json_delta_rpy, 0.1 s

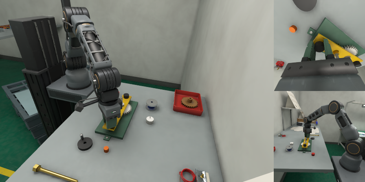R 429 -348 62, 0 0 -100, -70 72 0, 27. Base. Camera 621 -750 482, -19 83 -53, 97 25 5

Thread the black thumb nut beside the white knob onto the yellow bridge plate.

{"arm": {"position": {"x": -0.4, "y": 0.2, "z": -0.1}, "rotation": {"roll": 0.1, "pitch": -0.1, "yaw": -11.3}, "grip": 0.00}}
